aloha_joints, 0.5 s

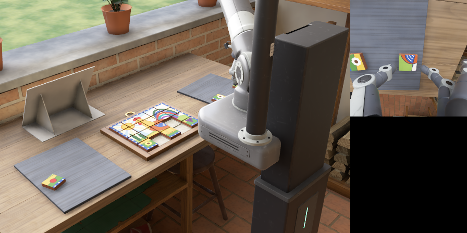R joints 30 60 -29 75 15 62 4, 513 -489 61, 0 0 -100, 8 -100 0, 61, tips 0 -43 176, 30 125 157, 0 41 178, -30 125 157. Torso joints 820. Base. Camera -649 971 906, 65 -58 -49, -67 -74 -2
[0.525, 1.051, -0.501, 1.302, 0.254, 1.082, 0.062, 0.40, 0.000, -0.043, 0.176, 0.030, 0.125, 0.157, 0.000, 0.041, 0.178, -0.030, 0.125, 0.157, 0.820, 0.000, 0.000, 0.000]

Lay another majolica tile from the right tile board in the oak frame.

[0.533, 1.090, -0.486, 1.294, 0.278, 1.041, 0.070, 0.35, 0.000, -0.039, 0.176, 0.030, 0.124, 0.157, 0.000, 0.037, 0.178, -0.030, 0.125, 0.157, 0.820, 0.000, 0.000, 0.000]
